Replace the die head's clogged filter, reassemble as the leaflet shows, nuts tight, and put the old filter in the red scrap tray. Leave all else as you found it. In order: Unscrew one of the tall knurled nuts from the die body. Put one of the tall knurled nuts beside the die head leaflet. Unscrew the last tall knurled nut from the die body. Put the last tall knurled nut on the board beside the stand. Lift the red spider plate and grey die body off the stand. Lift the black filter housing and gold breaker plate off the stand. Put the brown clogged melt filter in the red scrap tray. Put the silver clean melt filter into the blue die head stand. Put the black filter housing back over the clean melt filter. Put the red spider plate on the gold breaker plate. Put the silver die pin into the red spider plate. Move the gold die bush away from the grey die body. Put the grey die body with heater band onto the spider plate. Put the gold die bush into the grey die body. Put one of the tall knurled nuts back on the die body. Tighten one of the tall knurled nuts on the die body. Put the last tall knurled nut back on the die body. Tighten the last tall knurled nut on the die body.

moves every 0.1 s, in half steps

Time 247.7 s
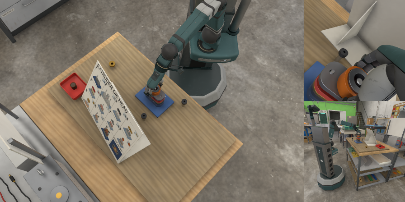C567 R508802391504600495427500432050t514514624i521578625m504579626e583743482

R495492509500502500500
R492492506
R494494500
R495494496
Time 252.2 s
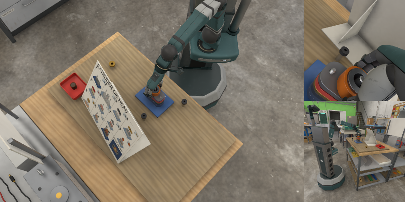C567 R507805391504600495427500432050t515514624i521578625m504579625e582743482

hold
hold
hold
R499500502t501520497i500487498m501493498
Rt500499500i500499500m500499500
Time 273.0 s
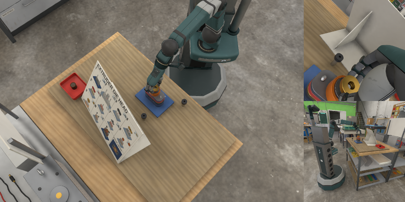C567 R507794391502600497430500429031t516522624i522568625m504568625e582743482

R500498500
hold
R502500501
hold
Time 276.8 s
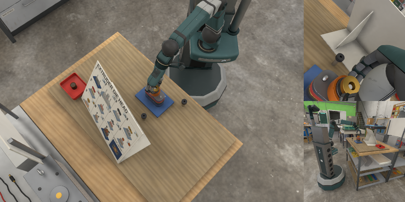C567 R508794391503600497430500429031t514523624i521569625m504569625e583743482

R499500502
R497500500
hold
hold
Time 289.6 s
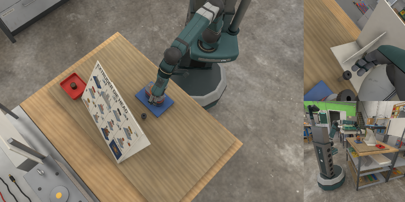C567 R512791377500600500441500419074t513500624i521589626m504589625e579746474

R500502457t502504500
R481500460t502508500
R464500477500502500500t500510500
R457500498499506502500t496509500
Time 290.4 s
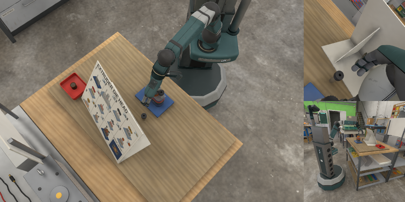C567 R504792377500600500437500422062t512513624i521589626m504589625e574748470

R537500521500496500500t497491500
R541500504500494500500t501491500
R536500483500492500500t504492500
R524498466500492500500t507495501
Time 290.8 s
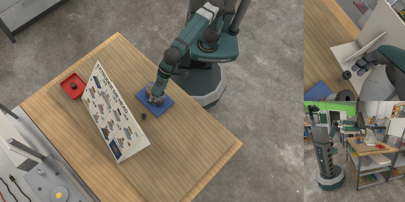C567 R512792377500600500441500419074t507500623i521589626m504589625e578746474

R501500459t509499501
R481500460t509504501
R464500477500504500500t505509501
R457500495500506500500t499511501
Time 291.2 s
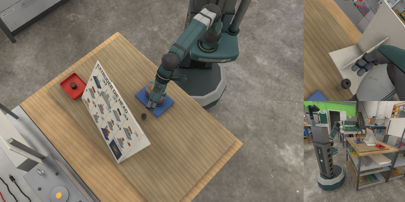C567 R508791371500600501441501420076t526498624i521589626m504589625e574749468

R463500518499508502500t494510501
R476502534499506502500t491507501
R499502541t489500500
R521502537t488495499
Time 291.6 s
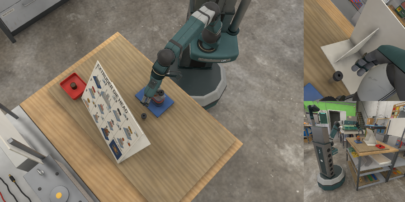C567 R504791377500600500437500422058t517516625i521589626m504589625e574748470

R540502521500496500500t490490499
R547500504500494500500t495488499
R538500483500492500500t501489500
R526500467500492500500t507493500
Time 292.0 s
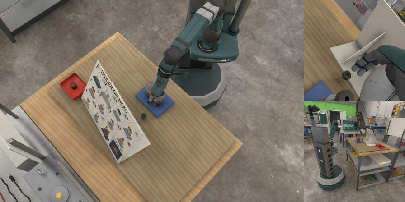C567 R512792377500600500441500419074t505500623i521589626m504589625e579746474

R501500459t509497501
R480500462t510503501
R464502474500504500500t506507501
R457502495500506500500t499510501
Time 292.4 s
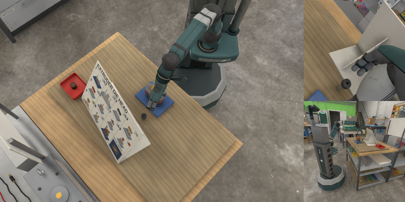C567 R508791371500600500441500420077t525498624i521589626m504589625e575749468

R462500517500508500500t494510501
R473502535500506500500t487508501
R498504543t484501500
R523502538t486495499
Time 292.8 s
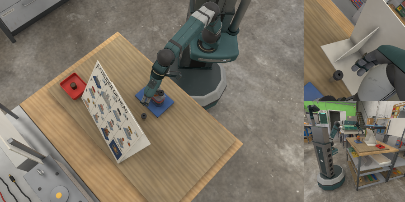C567 R504792378501600500437501422061t515513625i521589626m504589625e574748470

R541500520499496502500t492492499
R544500501500494500500t497491499
R537498482500492500500t502492500
R524498466500492500500t506495500
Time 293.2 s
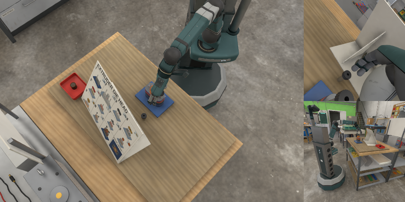C567 R512792377500600500441500419074t506500623i521589626m504589625e578746474

R501500459t508499501
R481500460t509504501
R464502474500502500500t505508501
R457502495500506500500t499510501
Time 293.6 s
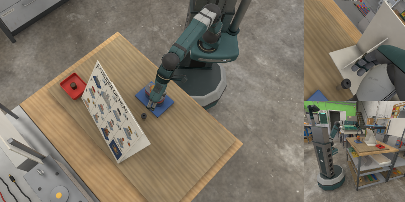C567 R508792371500600500441500419075t525499624i521589626m504589625e575749468

R460500519500508500500t493509501
R473502535499506502500t491507501
R499502541t488500500
R524500537t488495499
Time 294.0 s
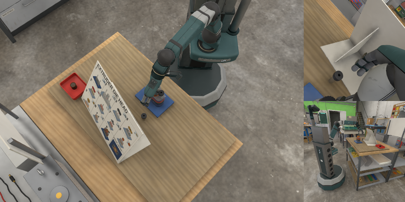C567 R504792378500600500437500422059t516515625i521589626m504589625e574748470

R540500521500496500500t491491499
R543500505500494500500t495488499
R531500498t501489500
Rt506492500
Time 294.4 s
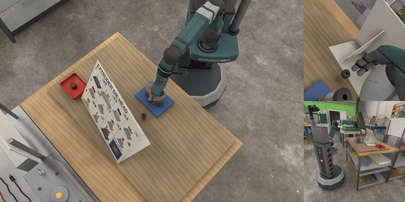C567 R511792379500600499440499420072t508503624i521589626m504589625e579745475

R502500501501500498500t507496500
Rt506501501
Rt504503501
R501500496
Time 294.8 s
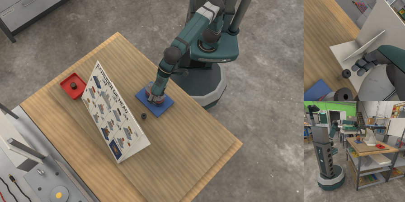C567 R511792379500600500440500420072t514502624i521589626m504589625e579745475

R510500482500496500500
R516500466500494500500t501503500
R501500456t502504500
R479500460t502506500
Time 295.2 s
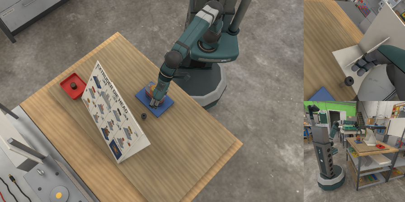C567 R512791372500600500442500419074t517500624i521589626m504589625e577747471

R461502477500502500500
R454500498499506502500t497508501
R459500520499508502500t492507501
R471500536500506500500t489506501
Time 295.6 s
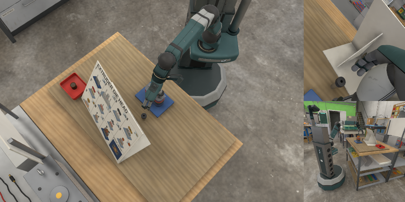C567 R504792373501600500438500422065t519509625i521589626m504589625e573749467

R499500544502504501500t487500500
R523498541t496497499
R537500524500496500500t498495499
R544500507500494500500t502493499
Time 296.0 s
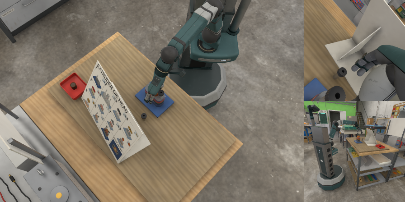C567 R509792380500600500438500421067t509507624i521589626m504589625e577746474

R530500496t503495500
R511498499500498500500t505497500
R500500500t504498500
Rt502500500
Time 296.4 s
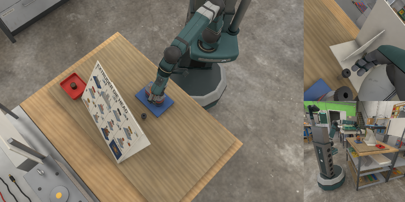C567 R511792379500600500440500420072t515503624i521589626m504589625e579745475

Rt501507501i500496500m500495501
R503500503502492504500m500495501
R508500507505484510500t500502500i500496500m500495500
R511500509507478514500i500496500m500495500
